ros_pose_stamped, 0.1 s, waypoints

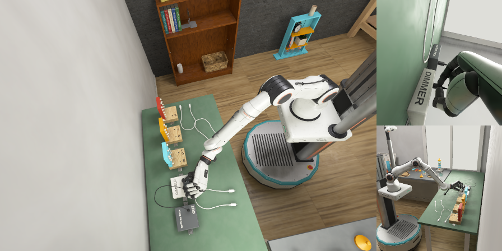R 791 458 834, 85 33 -41, -29 95 15, 0, tips 22 52 153, 26 80 157, 9 65 89, -14 62 79, -31 60 71. Base. Camera 640 627 1818, 12 -50 -86, -99 -2 -12
pose: {position: {x: 0.7910, y: 0.4582, z: 0.8337}, orientation: {x: -0.084, y: 0.835, z: 0.143, w: 0.525}}
gripper: {position: 0.0000}
thumb: {thumb_x: 0.0223, thumb_y: 0.0521, thumb_z: 0.1534}
index: {index_x: 0.0258, index_y: 0.0800, index_z: 0.1567}
middle: {middle_x: 0.0093, middle_y: 0.0646, middle_z: 0.0890}
ring: {ring_x: -0.0144, ring_y: 0.0616, ring_z: 0.0787}
little: {little_x: -0.0314, little_y: 0.0598, little_z: 0.0714}
base: {forward: 0.0000, left: 0.0000, turn_left: 0.000}

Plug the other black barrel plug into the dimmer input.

pose: {position: {x: 0.7915, y: 0.4578, z: 0.8353}, orientation: {x: -0.084, y: 0.834, z: 0.143, w: 0.526}}
gripper: {position: 0.0009}
thumb: {thumb_x: 0.0290, thumb_y: 0.0711, thumb_z: 0.1445}
index: {index_x: 0.0303, index_y: 0.0604, index_z: 0.1446}
middle: {middle_x: 0.0093, middle_y: 0.0646, middle_z: 0.0891}
ring: {ring_x: -0.0140, ring_y: 0.0607, ring_z: 0.0799}
little: {little_x: -0.0307, little_y: 0.0596, little_z: 0.0727}
